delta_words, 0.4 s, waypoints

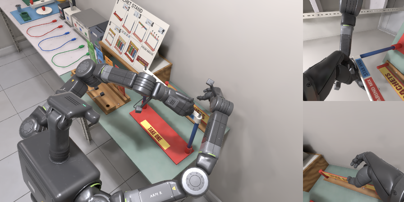R 286 800 749, -46 71 54, 76 1 65, 36, tips 15 21 124, 24 72 125, 7 72 125, -10 40 66, -22 39 59. L 185 701 590, 65 57 51, -60 -3 80, 9, tips 16 -30 124, 16 -63 126, 6 -45 63, -10 -43 56, -22 -42 50. Base. Camera 1003, 4 75 66, 100 -5 0

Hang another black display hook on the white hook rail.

R right 0 tipaway 0t500500500i500499500m500500500r500500500l500500500 L left 16 up 13 near 10 open 17t500512500i499488500m500502510r500502508l500502505 B500500500
